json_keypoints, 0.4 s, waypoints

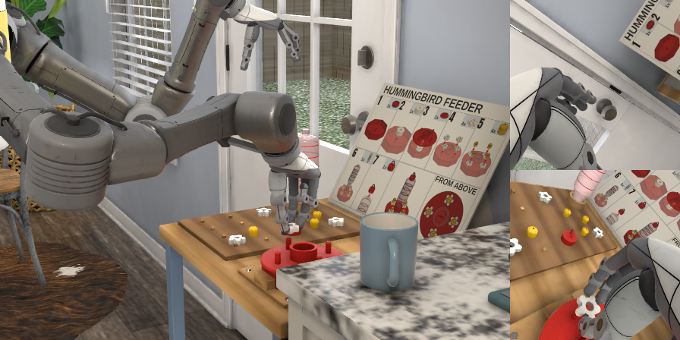R 606 -308 90, 0 0 -100, 69 72 0, 25, tips 15 28 134, 26 70 135, 7 69 135, -11 47 60. L 698 212 312, 18 27 -95, -98 3 -18, 104, tips 9 10 133, 25 -112 135, 6 -113 135, -11 -113 131. Base. Camera 273 -1521 508, 21 95 -25, 98 -22 -1
{"right": {"points": [606.2, -308.2, 210.1, 590.2, -324.4, 90.2, 621.2, -291.8, 90.0], "thumb": [14.9, 28.3, 133.7], "index": [26.2, 70.0, 135.2], "middle": [7.0, 68.9, 135.3], "ring": [-11.2, 46.6, 60.3]}, "left": {"points": [676.4, 180.5, 425.5, 637.6, 214.3, 300.7, 759.1, 210.3, 323.1], "thumb": [8.8, 9.9, 133.1], "index": [24.9, -112.5, 134.8], "middle": [6.5, -112.5, 135.3], "ring": [-11.4, -113.2, 131.3]}, "base": [0.0, 0.0, 0.000]}

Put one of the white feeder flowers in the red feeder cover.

{"right": {"points": [606.2, -308.3, 194.1, 595.3, -319.0, 74.1, 616.0, -297.2, 74.1], "thumb": [14.0, 39.5, 131.8], "index": [24.8, 65.4, 134.1], "middle": [6.6, 63.3, 133.5], "ring": [-11.2, 46.0, 60.2]}, "left": {"points": [677.0, 181.2, 425.4, 637.8, 214.1, 300.5, 759.5, 210.2, 322.5]}, "base": [0.0, -0.3, 0.000]}
